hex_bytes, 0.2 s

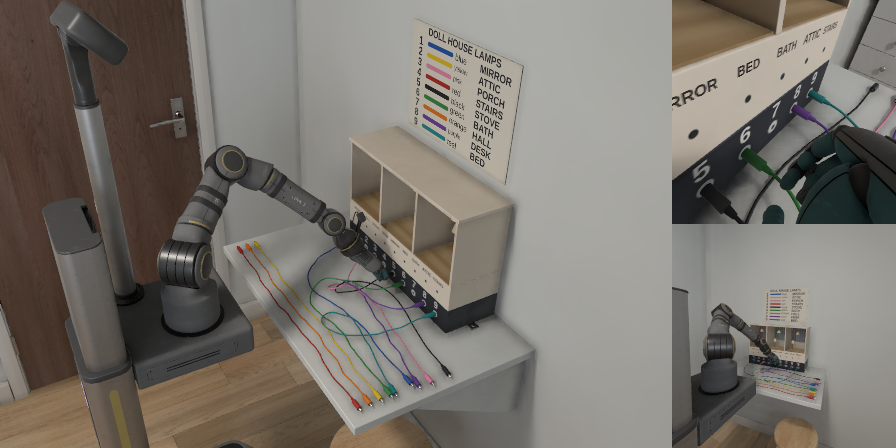R 118 1127 1512, 28 85 44, 63 18 -76, 8, tips 15 25 91, 15 54 92, 6 36 62. Base. Camera 1189, 0 54 84, 100 0 0

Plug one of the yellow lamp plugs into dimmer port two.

74162D7AA8FA7C065EE5E800800800800800800800800800800800800
